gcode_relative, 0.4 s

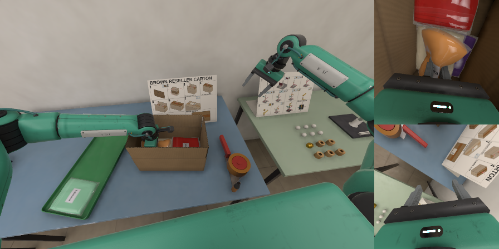R 620 -438 314, 18 25 -95, 69 65 30, 80. L 544 62 92, 18 -4 -98, -96 20 -18, 15. Base. Head -11 49. Camera 132 -17 698, 64 -13 -75, -20 -98 0

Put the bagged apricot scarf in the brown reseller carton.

T2 G91 G1 X-2.2 Y0.8 Z1.1 A1.1 B5.4 C0.5 S66.5
